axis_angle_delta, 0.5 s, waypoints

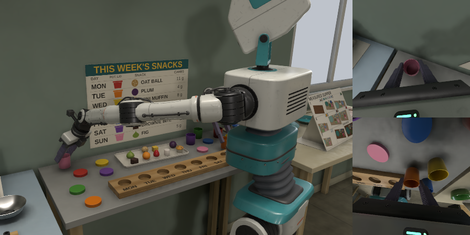R 357 -269 60, -58 16 -80, -26 -97 0, 51. L 763 408 55, 58 16 -80, 26 -97 0, 52. Base. Camera -425 1019 633, 63 -72 -30, -75 -66 2

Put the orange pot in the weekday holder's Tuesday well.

right position: 1.2 9.2 4.7; rotation: 0.03 -0.02 -1.00 12.0; gripper: 4.6
left position: -5.5 1.6 5.4; rotation: 0.04 0.04 1.00 4.1; gripper: 4.6
